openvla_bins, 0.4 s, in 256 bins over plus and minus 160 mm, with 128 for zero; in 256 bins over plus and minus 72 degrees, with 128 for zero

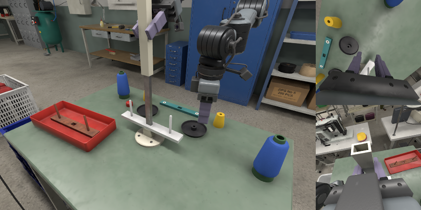R -36 -189 432, -49 81 -32, -82 -30 50, 32. L 137 29 506, 1 85 52, -27 51 -82, 41. Base. Camera 1171, -1 -85 -52

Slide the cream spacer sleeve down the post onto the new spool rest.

128 181 160 128 128 128 61 128 128 128 128 128 128 110 128 128 128
